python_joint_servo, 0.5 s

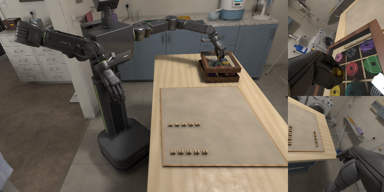R joints -23 128 29 118 90 -50 55, 503 -265 270, 0 0 -100, 100 0 0, 81, tips 13 -10 103, 18 89 104, 3 90 105, -11 90 102, -24 88 86. L joints 68 90 -75 71 116 -45 -44, 473 621 126, 11 8 -99, -97 21 -9, 11, tips 12 -30 104, 21 -54 105, 5 -54 105, -9 -36 47, -18 -35 43. Torso joints 732. Base. Camera 1092 -576 723, -64 50 -59, 65 76 -7
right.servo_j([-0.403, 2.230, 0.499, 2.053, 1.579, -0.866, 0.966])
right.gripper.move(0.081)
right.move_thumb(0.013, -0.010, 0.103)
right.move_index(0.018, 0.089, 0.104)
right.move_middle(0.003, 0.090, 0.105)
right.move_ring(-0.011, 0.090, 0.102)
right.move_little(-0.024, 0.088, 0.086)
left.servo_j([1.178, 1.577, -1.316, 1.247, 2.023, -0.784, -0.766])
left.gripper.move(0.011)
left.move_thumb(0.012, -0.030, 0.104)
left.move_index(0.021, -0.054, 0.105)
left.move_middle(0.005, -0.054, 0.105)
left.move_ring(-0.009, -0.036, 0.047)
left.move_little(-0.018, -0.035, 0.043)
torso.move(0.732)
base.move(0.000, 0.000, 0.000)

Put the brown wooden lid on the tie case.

right.servo_j([-0.402, 2.229, 0.499, 2.054, 1.578, -0.866, 0.966])
left.servo_j([1.146, 1.578, -1.341, 1.247, 2.035, -0.718, -0.720])
left.gripper.move(0.000)
left.move_thumb(0.013, -0.042, 0.100)
left.move_index(0.019, -0.047, 0.103)
left.move_middle(0.005, -0.048, 0.102)
